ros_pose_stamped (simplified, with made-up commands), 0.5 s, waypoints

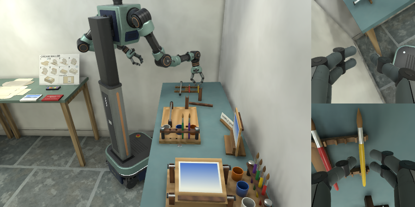R 522 -332 60, 3 -18 -98, 65 -74 15, 21, tips 0 -20 145, 12 19 147, -12 19 147. L 283 154 191, 44 -57 -70, -90 -27 -34, 22, tips 0 20 146, 12 -19 147, -12 -19 146. Base. Camera -733 -1390 767, 53 70 -48, 78 -63 -6
right_pose: {position: {x: 0.5218, y: -0.3318, z: 0.0601}, orientation: {x: 0.933, y: 0.348, z: -0.016, w: 0.088}}
right_gripper: {position: 0.0214}
right_thumb: {thumb_x: 0.0000, thumb_y: -0.0197, thumb_z: 0.1454}
right_index: {index_x: 0.0115, index_y: 0.0189, index_z: 0.1465}
right_middle: {middle_x: -0.0115, middle_y: 0.0186, middle_z: 0.1467}
left_pose: {position: {x: 0.2835, y: 0.1538, z: 0.1914}, orientation: {x: 0.701, y: -0.599, z: 0.380, w: 0.081}}
left_gripper: {position: 0.0219}
left_thumb: {thumb_x: 0.0000, thumb_y: 0.0201, thumb_z: 0.1455}
left_index: {index_x: 0.0115, index_y: -0.0189, index_z: 0.1468}
left_middle: {middle_x: -0.0115, middle_y: -0.0190, middle_z: 0.1464}
base: {forward: 0.0000, left: 0.0000, turn_left: 0.000}

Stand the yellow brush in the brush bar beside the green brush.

right_pose: {position: {x: 0.5168, y: -0.3393, z: 0.0275}, orientation: {x: 0.933, y: 0.349, z: -0.015, w: 0.088}}
right_gripper: {position: 0.0213}
right_index: {index_x: 0.0115, index_y: 0.0181, index_z: 0.1464}
right_middle: {middle_x: -0.0115, middle_y: 0.0187, middle_z: 0.1467}
left_pose: {position: {x: 0.2840, y: 0.1537, z: 0.1913}, orientation: {x: 0.701, y: -0.599, z: 0.380, w: 0.080}}
left_gripper: {position: 0.0216}
left_thumb: {thumb_x: 0.0000, thumb_y: 0.0198, thumb_z: 0.1457}
left_index: {index_x: 0.0115, index_y: -0.0189, index_z: 0.1467}
left_middle: {middle_x: -0.0115, middle_y: -0.0191, middle_z: 0.1463}
base: {forward: 0.0001, left: 0.0000, turn_left: 0.000}
